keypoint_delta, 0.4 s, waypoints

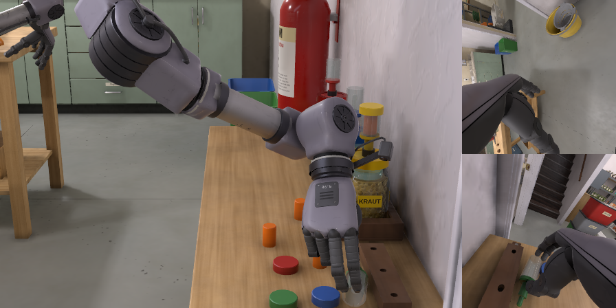R 174 467 825, 20 98 -6, -26 0 -97, 49, tips 15 13 124, 23 78 125, 5 77 125, -11 40 63, -27 38 56. L -559 327 1740, -68 73 3, -45 -39 -80, 96, tips 15 12 123, 26 -105 124, 5 -106 125, -16 -106 122, -40 -102 103. Base. Camera 507, 0 33 95, 100 0 0

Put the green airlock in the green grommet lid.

R473458507475505482504501516t500510499i500494500m500493499r500501496l500500498 L500500500 B500500500
